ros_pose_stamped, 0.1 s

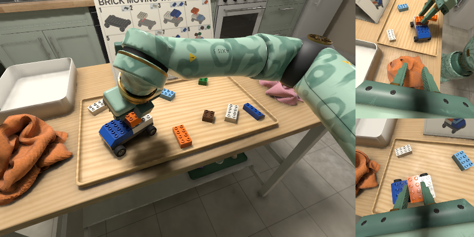R 564 -24 86, 49 21 -84, 39 -92 0, 30. L 567 233 150, 0 -62 -79, -100 1 -1, 37. Base. Head -21 45. Camera 225 -29 379, 66 -25 -71, -35 -94 0
right_pose: {position: {x: 0.5643, y: -0.0241, z: 0.0860}, orientation: {x: -0.941, y: -0.191, z: -0.274, w: 0.057}}
right_gripper: {position: 0.0305}
left_pose: {position: {x: 0.5672, y: 0.2326, z: 0.1497}, orientation: {x: 0.664, y: -0.674, z: 0.232, w: 0.228}}
left_gripper: {position: 0.0375}
base: {forward: 0.0000, left: 0.0000, turn_left: 0.000}
head: {pan: -0.362, tilt: 0.788}

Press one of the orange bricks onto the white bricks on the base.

right_pose: {position: {x: 0.5649, y: -0.0240, z: 0.0844}, orientation: {x: -0.941, y: -0.191, z: -0.275, w: 0.057}}
right_gripper: {position: 0.0156}
left_pose: {position: {x: 0.5670, y: 0.2325, z: 0.1498}, orientation: {x: 0.664, y: -0.674, z: 0.232, w: 0.228}}
base: {forward: 0.0001, left: 0.0000, turn_left: 0.000}
head: {pan: -0.363, tilt: 0.790}
